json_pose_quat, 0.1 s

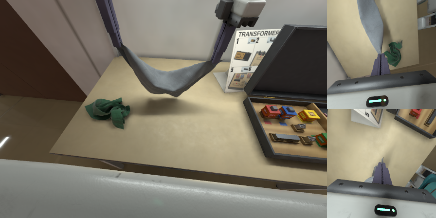R 546 -146 1046, 0 0 -100, -97 -26 0, 2. L 523 202 1099, 0 0 -100, -99 12 0, 2. Base. Head 6 54. Camera 142 7 1267, 58 6 -81, 10 -100 0
{"right": {"position": [0.546, -0.146, 1.046], "rotation": [0.001, -0.794, 0.608, 0.001], "gripper": 0.002}, "left": {"position": [0.523, 0.202, 1.099], "rotation": [0.002, 0.663, -0.748, 0.000], "gripper": 0.002}, "base": [0.000, 0.000, 0.000], "head": [0.100, 0.950]}

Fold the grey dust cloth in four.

{"right": {"position": [0.543, -0.171, 1.065], "rotation": [-0.002, -0.772, 0.636, 0.004], "gripper": 0.000}, "left": {"position": [0.527, 0.195, 1.103], "rotation": [0.000, 0.674, -0.738, 0.001], "gripper": 0.000}, "head": [0.101, 0.949]}
